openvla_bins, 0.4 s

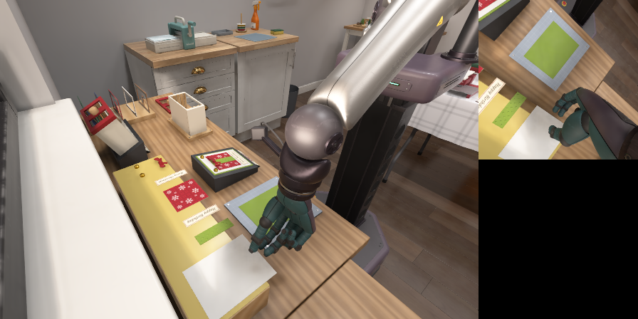R 40 159 451, -56 82 9, 56 30 77, 26, tips 15 27 124, 24 68 125, 6 67 126, -10 40 66, -22 39 60. Base. Camera 486, 0 -80 -60

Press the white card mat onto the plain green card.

123 133 128 127 129 130 68 128 128 128 128 128 128 128 128 128 128 128 128 128 128 128 128 128 128
